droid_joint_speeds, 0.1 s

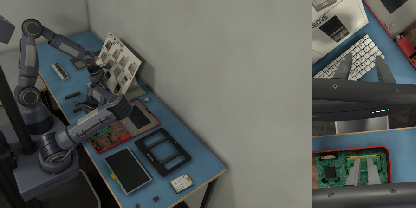R joints 2 61 51 110 -46 69 -100, 286 18 30, -35 0 -94, 0 100 0, 12. L joints 6 23 10 110 -19 34 -27, 475 169 99, 25 -23 -94, -68 -74 0, 44. Torso joints 480. Base. Camera -8 -1016 1160, 44 58 -68, 83 -56 5

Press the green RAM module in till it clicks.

[0.18, -0.30, 0.14, 0.09, 0.22, 0.00, 0.13, 0.53, 0.00, 0.00, 0.00, 0.00, 0.00, 0.00, 0.00, 0.60, 0.000, 0.000, 0.000, 0.00]
